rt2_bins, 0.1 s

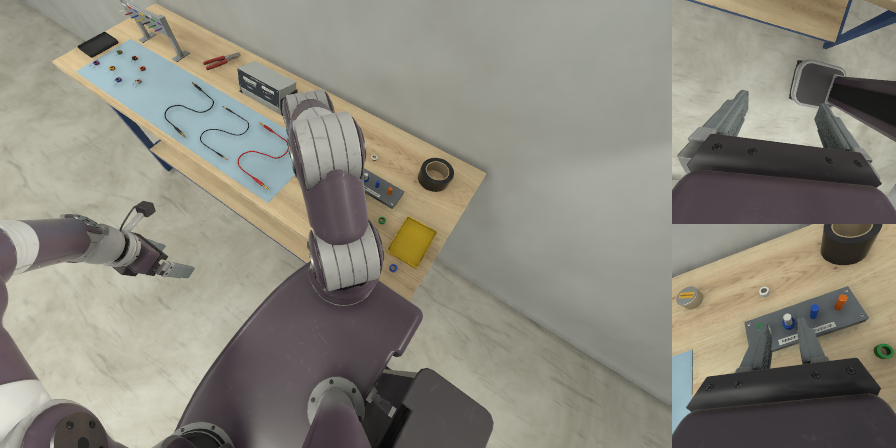R 258 -553 83, -14 -79 -60, -98 18 -1, 38. L 420 -3 232, -5 -24 -97, -100 -4 6, 94. Camera -21 -51 879, 26 -35 -90, -81 -59 0

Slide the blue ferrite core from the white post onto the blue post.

0 125 119 120 128 128 128 153 128 128 128 128 128 128 0
